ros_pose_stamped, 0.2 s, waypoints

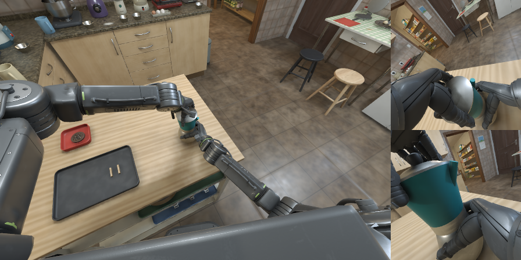R 545 -36 40, 49 76 -42, 84 -54 1, 77, tips 14 -10 103, 18 76 106, 5 82 106, -9 85 103, -22 80 90. L 538 -41 142, 0 0 -100, -86 52 0, 81, tips 15 8 104, 17 -91 104, 3 -83 106, -11 -80 102, -23 -81 89. Base. Camera 123 -11 622, 58 -9 -81, -15 -99 0
right_pose: {position: {x: 0.5448, y: -0.0364, z: 0.0398}, orientation: {x: -0.737, y: -0.408, z: -0.475, w: 0.253}}
right_gripper: {position: 0.0769}
right_thumb: {thumb_x: 0.0140, thumb_y: -0.0100, thumb_z: 0.1033}
right_index: {index_x: 0.0185, index_y: 0.0765, index_z: 0.1056}
right_middle: {middle_x: 0.0048, middle_y: 0.0825, middle_z: 0.1061}
right_ring: {ring_x: -0.0093, ring_y: 0.0851, ring_z: 0.1031}
right_little: {little_x: -0.0222, little_y: 0.0797, little_z: 0.0896}
left_pose: {position: {x: 0.5376, y: -0.0406, z: 0.1419}, orientation: {x: 0.491, y: -0.871, z: -0.001, w: 0.001}}
left_gripper: {position: 0.0806}
left_thumb: {thumb_x: 0.0151, thumb_y: 0.0076, thumb_z: 0.1036}
left_index: {index_x: 0.0174, index_y: -0.0908, index_z: 0.1035}
left_middle: {middle_x: 0.0029, middle_y: -0.0833, middle_z: 0.1057}
left_ring: {ring_x: -0.0108, ring_y: -0.0799, ring_z: 0.1024}
left_little: {little_x: -0.0232, little_y: -0.0813, little_z: 0.0892}
base: {forward: 0.0000, left: 0.0000, turn_left: 0.000}

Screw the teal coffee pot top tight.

right_pose: {position: {x: 0.5445, y: -0.0360, z: 0.0362}, orientation: {x: -0.738, y: -0.407, z: -0.473, w: 0.258}}
right_gripper: {position: 0.0619}
right_thumb: {thumb_x: 0.0100, thumb_y: 0.0243, thumb_z: 0.1064}
right_index: {index_x: 0.0165, index_y: 0.0518, index_z: 0.1035}
right_middle: {middle_x: 0.0036, middle_y: 0.0680, middle_z: 0.1052}
right_ring: {ring_x: -0.0093, ring_y: 0.0802, ring_z: 0.1038}
right_little: {little_x: -0.0208, little_y: 0.0717, little_z: 0.0918}
left_pose: {position: {x: 0.5383, y: -0.0404, z: 0.1383}, orientation: {x: 0.384, y: -0.923, z: 0.002, w: -0.002}}
left_gripper: {position: 0.0669}
left_thumb: {thumb_x: 0.0108, thumb_y: -0.0234, thumb_z: 0.1046}
left_index: {index_x: 0.0170, index_y: -0.0673, index_z: 0.1082}
left_middle: {middle_x: 0.0040, middle_y: -0.0682, middle_z: 0.1052}
left_ring: {ring_x: -0.0105, ring_y: -0.0756, ring_z: 0.1029}
left_little: {little_x: -0.0232, little_y: -0.0819, little_z: 0.0894}
